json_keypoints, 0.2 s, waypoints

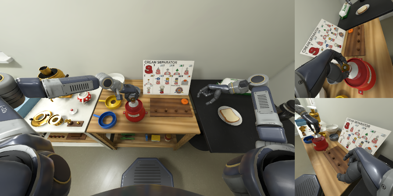R 471 -342 233, -30 49 -82, 85 52 0, 32, tips 15 14 124, 15 79 125, 6 44 74, -10 40 66, -21 39 60. L 506 99 188, 0 0 -100, -52 86 0, 22, tips 16 -28 124, 24 -66 125, 6 -65 126, -10 -43 56, -22 -42 51. Base. Head 0 52. Camera 109 -1 713, 61 0 -79, 0 -100 0
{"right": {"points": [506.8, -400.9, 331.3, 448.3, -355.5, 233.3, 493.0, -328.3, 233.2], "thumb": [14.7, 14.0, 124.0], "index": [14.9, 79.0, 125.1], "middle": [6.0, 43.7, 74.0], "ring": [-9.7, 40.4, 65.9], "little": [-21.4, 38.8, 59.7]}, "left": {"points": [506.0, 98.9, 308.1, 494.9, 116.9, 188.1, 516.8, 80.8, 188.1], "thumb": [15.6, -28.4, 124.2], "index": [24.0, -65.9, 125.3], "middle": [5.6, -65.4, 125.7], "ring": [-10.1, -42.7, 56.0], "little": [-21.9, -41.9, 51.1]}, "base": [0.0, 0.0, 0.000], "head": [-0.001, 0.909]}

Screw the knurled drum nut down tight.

{"right": {"points": [506.7, -401.2, 331.1, 448.3, -355.7, 233.2, 492.8, -328.6, 233.0], "thumb": [14.8, 14.1, 124.0], "middle": [6.1, 43.7, 74.1], "ring": [-9.8, 40.6, 65.7], "little": [-21.0, 39.3, 59.4]}, "left": {"points": [505.0, 98.3, 308.0, 501.5, 111.3, 188.0, 509.9, 85.0, 188.1], "thumb": [15.8, -38.7, 121.5], "index": [22.9, -61.4, 124.1], "middle": [6.1, -59.7, 123.9], "ring": [-10.2, -42.9, 55.8], "little": [-21.4, -41.6, 51.3]}, "base": [0.0, -0.1, 0.000], "head": [0.002, 0.908]}
